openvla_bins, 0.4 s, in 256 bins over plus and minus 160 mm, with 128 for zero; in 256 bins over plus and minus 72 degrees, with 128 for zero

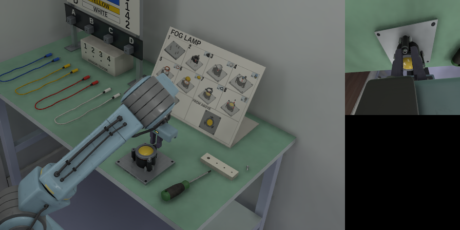R -59 84 1436, -9 77 63, 75 47 -47, 15. Base. Camera 1807, 5 -80 -60

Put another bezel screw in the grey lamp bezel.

128 126 128 128 128 128 81 128 128 128
